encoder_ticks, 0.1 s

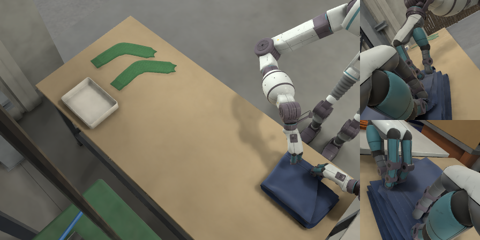R joints 64 39 -49 110 54 -57 15, 693 -25 61, 0 24 -97, 76 63 16, 10, tips 21 43 154, 31 73 155, 6 73 154. L joints 56 39 -32 95 102 -64 -57, 686 100 57, 1 -47 -88, -18 87 -46, 0, tips 22 -51 152, 29 -70 155, 6 -64 153. Torso joints 452. Base. Camera 1550 57 1677, -34 -35 -88, -69 72 -2
2781,2491,1493,3300,2664,1399,2220,10,21,43,154,31,73,155,6,73,154,2685,2486,1682,3131,3206,1318,1402,0,22,-51,152,29,-70,155,6,-64,153,452,0,0,2048

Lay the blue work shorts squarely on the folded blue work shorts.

2781,2490,1493,3299,2665,1399,2220,11,20,42,154,30,73,155,6,73,155,2682,2491,1686,3130,3210,1315,1397,0,26,-82,138,29,-44,144,7,-57,149,452,0,0,2048
